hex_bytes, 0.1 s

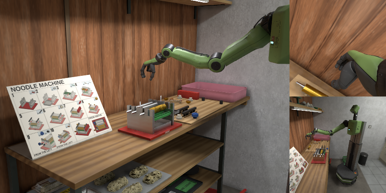R 16 267 1741, -16 97 16, -76 -22 60, 41, tips 15 19 125, 24 74 126, 7 75 126, -10 40 66. Base. Camera 469, 0 22 98, 100 0 0

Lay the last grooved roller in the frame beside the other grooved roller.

8077E2873800800800934800800800800800800800800800800800800800800800
